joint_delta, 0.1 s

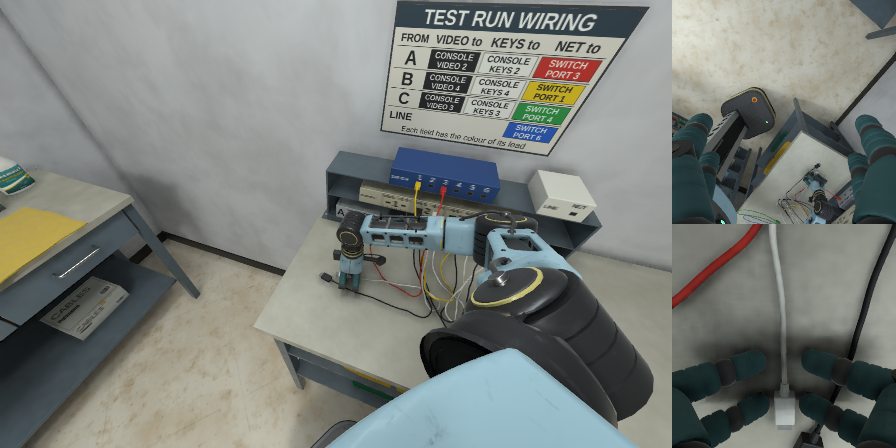R joints 29 62 -54 98 62 -76 -98, 413 -345 -7, -3 -2 -100, -64 77 0, 23, tips 19 -20 109, 19 20 109, -19 19 109, -19 -19 109. L joints 148 17 -146 40 -33 115 -17, 500 277 574, 0 0 -100, 91 -43 0, 112, tips 19 66 131, 19 -66 131, -19 -66 131, -19 66 131. Torso joints 764. Base. Head -38 45. Camera 117 -51 647, 56 -44 -71, -62 -79 0

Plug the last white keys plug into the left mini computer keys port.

R500497499496498500499498t500502500i500498500m500498501r500501501 L497498500495500501499500 B500500500
